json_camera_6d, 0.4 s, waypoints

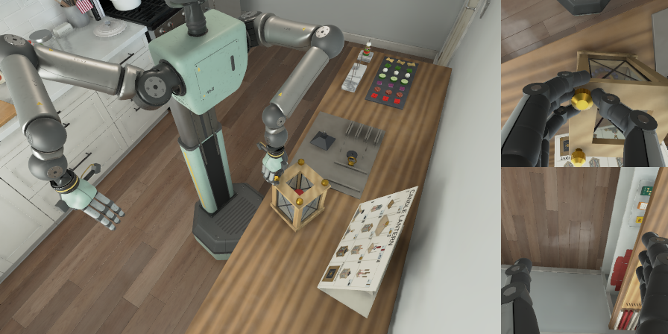R -459 135 893, 6 61 79, 94 23 -25, 126, tips 0 -75 145, 23 74 147, 0 74 147, -23 74 147. L 98 38 1180, 6 60 79, 80 -50 32, 17, tips 0 16 144, 23 -3 145, 0 -19 147, -23 -10 146. Base. Camera 1188, -6 -60 -80
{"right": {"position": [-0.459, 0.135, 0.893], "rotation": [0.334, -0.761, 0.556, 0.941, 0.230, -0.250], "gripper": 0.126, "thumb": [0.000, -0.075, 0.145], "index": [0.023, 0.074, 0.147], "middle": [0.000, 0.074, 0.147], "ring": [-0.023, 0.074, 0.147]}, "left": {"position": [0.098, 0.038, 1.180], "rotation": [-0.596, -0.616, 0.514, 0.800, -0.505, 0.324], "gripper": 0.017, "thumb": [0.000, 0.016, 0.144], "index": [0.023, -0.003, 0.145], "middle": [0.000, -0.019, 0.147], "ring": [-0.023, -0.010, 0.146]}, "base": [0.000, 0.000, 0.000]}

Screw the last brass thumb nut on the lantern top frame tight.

{"right": {"position": [-0.459, 0.135, 0.892], "rotation": [0.334, -0.761, 0.556, 0.940, 0.230, -0.250], "gripper": 0.126, "thumb": [0.000, -0.075, 0.145], "index": [0.023, 0.074, 0.147], "middle": [0.000, 0.074, 0.147], "ring": [-0.023, 0.074, 0.147]}, "left": {"position": [0.105, 0.037, 1.179], "rotation": [0.308, -0.769, 0.560, 0.949, 0.208, -0.236], "gripper": 0.003, "thumb": [0.000, 0.009, 0.141], "index": [0.023, -0.002, 0.144], "middle": [0.000, -0.011, 0.145], "ring": [-0.023, -0.004, 0.144]}, "base": [0.000, -0.001, -0.001]}
